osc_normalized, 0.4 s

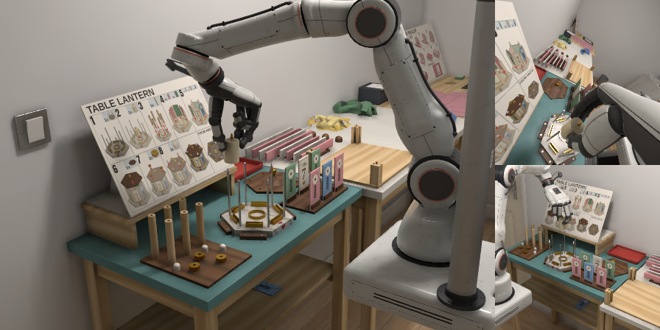R 592 46 237, 5 1 -100, -20 -98 -2, 33, tips 21 37 176, 33 91 178, 9 92 178, -13 56 87, -28 55 79. Base. Camera -338 1160 720, 58 -73 -35, -79 -61 -3

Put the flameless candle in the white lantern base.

[-0.251, -0.195, -0.330, 0.001, 0.006, -0.196, 0.73, 0.000, 0.000, 0.000, 0.000, 0.000, 0.000, 0.000, 0.000, 0.000, 0.000, 0.000, 0.000, 0.000, 0.000, 0.000, 0.000, 0.000, 0.000]
